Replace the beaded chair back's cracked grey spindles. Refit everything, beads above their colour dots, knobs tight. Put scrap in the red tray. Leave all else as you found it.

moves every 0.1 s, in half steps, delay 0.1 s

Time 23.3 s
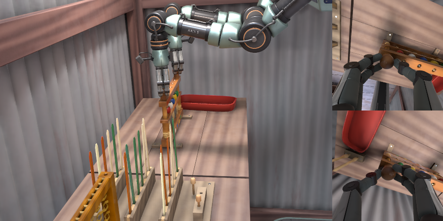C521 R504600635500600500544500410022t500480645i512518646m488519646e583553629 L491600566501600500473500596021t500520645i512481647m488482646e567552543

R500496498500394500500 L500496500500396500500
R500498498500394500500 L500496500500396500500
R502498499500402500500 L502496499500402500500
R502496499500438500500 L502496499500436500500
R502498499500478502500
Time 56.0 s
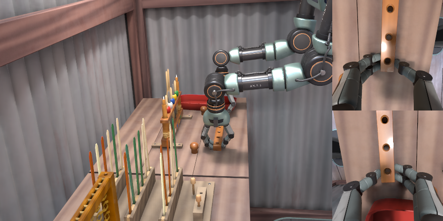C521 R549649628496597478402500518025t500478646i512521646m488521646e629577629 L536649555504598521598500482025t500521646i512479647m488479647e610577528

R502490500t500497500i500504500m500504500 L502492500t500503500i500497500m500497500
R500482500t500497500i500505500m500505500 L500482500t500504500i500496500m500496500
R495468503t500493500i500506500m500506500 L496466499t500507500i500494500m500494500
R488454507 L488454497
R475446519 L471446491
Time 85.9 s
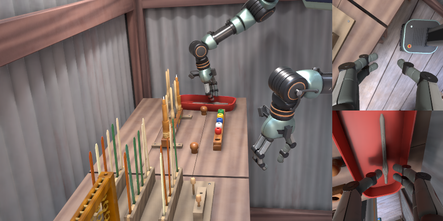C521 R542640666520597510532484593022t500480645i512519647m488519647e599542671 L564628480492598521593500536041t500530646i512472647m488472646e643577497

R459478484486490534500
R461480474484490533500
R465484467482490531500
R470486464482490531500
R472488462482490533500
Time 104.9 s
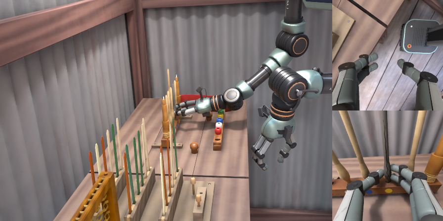C521 R501637611404521518518500598009t500486646i512512647m488512647e618576620 L564628480492597521593500536041t500530646i512472647m488472646e643577497

R502494500i500476488m500476488
R502488500
R502482500
R502474500
R502470499
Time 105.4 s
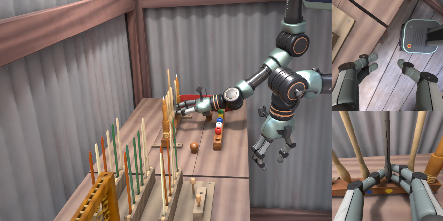C521 R501636611404522518518500598008t500487645i512513646m488512647e619576620 L564628480492598521593500536041t500530646i512472647m488472646e643577497

R502470499
R502468499
R502468499
R502468499
R506482499
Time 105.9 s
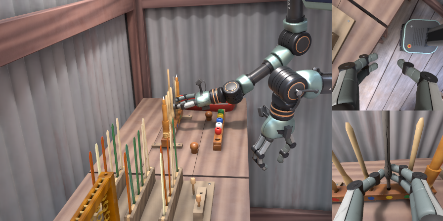C521 R501629611404521518518500598008t500487645i512513646m488513647e622575622 L564628480492598521593500536041t500530646i512472647m488472646e643577497

R502482499
R502486500
hold
R502496500
hold
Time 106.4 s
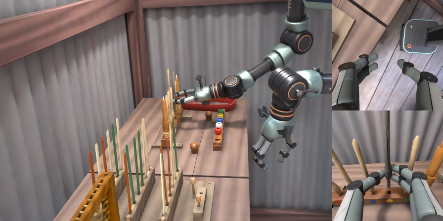C521 R501625611404521518518500598008t500487645i512513646m488513647e624575624 L564628480492597521593500536041t500530646i512472647m488472646e643577497

hold
hold
R509498498t500529484m500475487
R519498496
R534498496500498502500
R544498496500496502500
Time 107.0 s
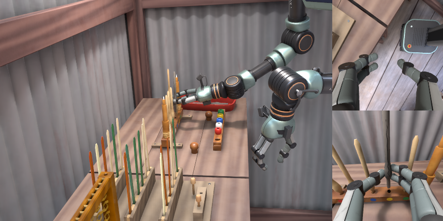C521 R504625611404521518518500598008t500487645i512513646m488512647e627574624 L564628480492598521593500536041t500530646i512472647m488472646e643577497

R547502501500490502500
R547508509497484503500
R539514520495476503500
R531520524494470499500
R527522525491470494500
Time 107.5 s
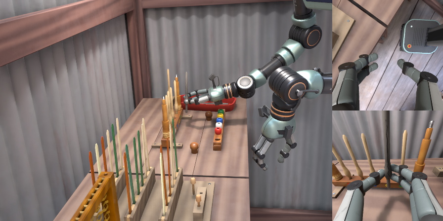C521 R515627613402520502503503600008t500487645i512513646m488512647e634569634 L564628480492597521593500536041t500530646i512472647m488472646e643577497

R526526527491470487500
R525524526491472479500
R523520526492474475500
R519514525492480471500
R517510525493486468500
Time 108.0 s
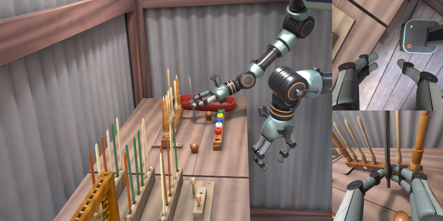C521 R521634618408533477480511597008t500487645i512513646m488512647e632562649 L564628480492597521593500536041t500530646i512472647m488472646e643577497

R516504520494488466500
R513500513496488466500
R511496507498492473500
R507494504499496479500
R508494502500498484500
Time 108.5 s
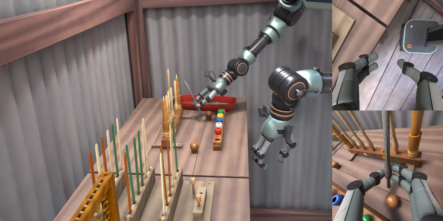C521 R525636623426558466474523594008t500487645i512513646m488512647e625550665 L564628480492598521593500536041t500530646i512472647m488472646e643577497

R508494502502498482500
R510490502504500476500
R513488507506502468500
R517486506506504465500
R522486503508502465500
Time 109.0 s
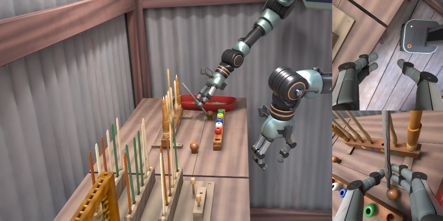C521 R527634625442575468480525595008t500487645i512513646m488512647e617542673 L564628480492598521593500536041t500530646i512472647m488472646e643577497

R526488502510502465500
R530488505512502466500
R528488511512502466500
R527488517512502466500
R523490526514502466500
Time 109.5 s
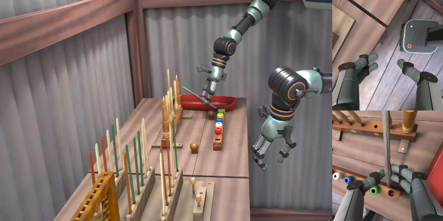C521 R534633627466591477489521597008t500487645i512513646m488512647e609535677 L564628480492598521593500536041t500530646i512472647m488472646e643577497

R520492536516504467500
R513496548514508466500
R506500559514510468500
R498504569511514470500
R492510574507518473500
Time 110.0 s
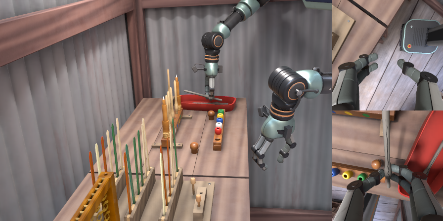C521 R538632640498600492501508600008t500487645i512513646m488512647e600533677 L564628480492598521593500536041t500530646i512472647m488472646e643577497

R491518574502522474500
R493524570498524475500
R497528557493524480500t500528484i500475487
R502532544492522484500
R506534528493518488500
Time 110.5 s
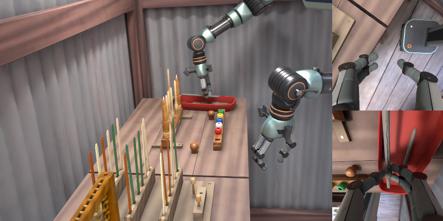C521 R537638657517598489522507597008t500487645i512513646m488512647e596542671 L564628480492598521593500536041t500530646i512472647m488472646e643577497

R506532516494512492500
R504528507499506496500
R503522503
R502514499
R502508499
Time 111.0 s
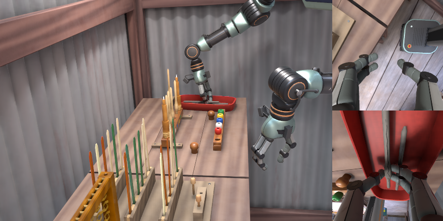C521 R537647662523596482532510594008t500487645i512513646m488512647e592551662 L564628480492598521593500536041t500530646i512472647m488472646e643577497

R502504500
hold
hold
R502498499
hold
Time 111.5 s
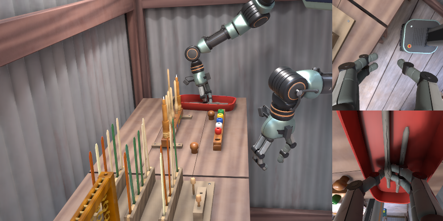C521 R537648662523596483532509594008t500487645i512512646m488512647e592551662 L564628480492598521593500536041t500530646i512472647m488472646e643577497

hold
hold
hold
hold
R502496499500502500500t500517492i500484493m500484493
Rt500503499i500497499m500497499
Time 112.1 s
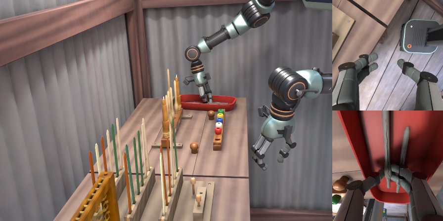C521 R537648662523596483532509594008t500487645i512512646m488512647e592551662 L564628480492598521593500536041t500530646i512472647m488472646e643577497

Rt500499500i500501500m500501500
Rt500498500i500502500m500503500
Rt500497500i500503500m500503500
R502496499t500496500i500505500m500505500
R502490499t500496500i500506500
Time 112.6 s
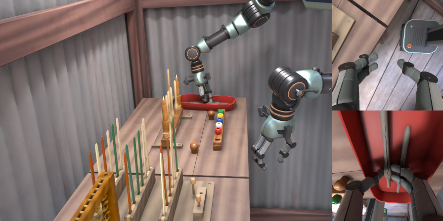C521 R537648662523596483533509594016t500483645i512515647m488516647e592551662 L564628480492598521593500536041t500530646i512472647m488472646e643577497

R502484500500498502500i500504500
R501478504497498505500i500501500
R496472509496500509500
R490472516496502518500
R483476521494502525500
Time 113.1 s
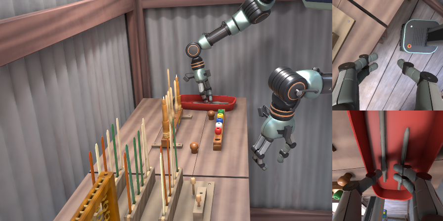C521 R537644663520596481532512594023t500480645i512520647m488519647e593547666 L564628480492598521593500536041t500530646i512472647m488472646e643577497

R478480522493500531500
R472484524494502535500
R470486522497502538500
R471488520501502539500
R472490516501504537500
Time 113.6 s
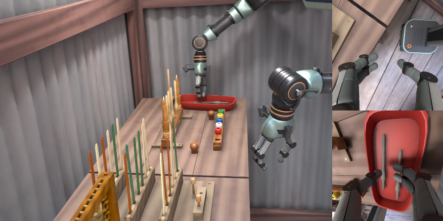C521 R528639669488596476526526593023t500480645i512519647m488519647e598532677 L564628480492598521593500536041t500530646i512472647m488472646e643577497

R472492514503504538500
R475494510506504536500
R478496507508504537500
R482498506510504535500
R482498506512506536500
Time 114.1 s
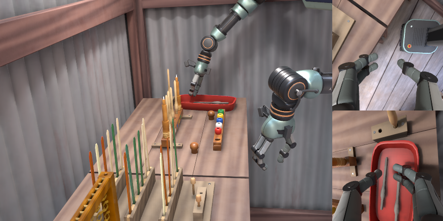C521 R520638672455587482520530593023t500480645i512519647m488519647e602530679 L564628480492598521593500536041t500530646i512472647m488472646e643577497

R481496504512508536500
R483494502512508536500
R484494500512508536500
R484492500514510534500
R485492505517514531500
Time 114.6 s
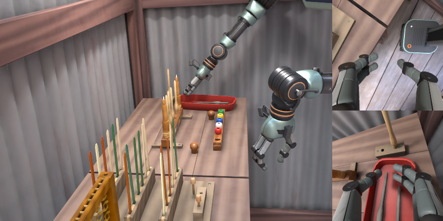C521 R514637674428569495517525595023t500480645i512519647m488519647e610538675 L564628480492598521593500536041t500530646i512472647m488472646e643577497

R486492507518516529500
R485492505518518529500
R487492503518518527500
R487492503519520525500
R487494503519522523500
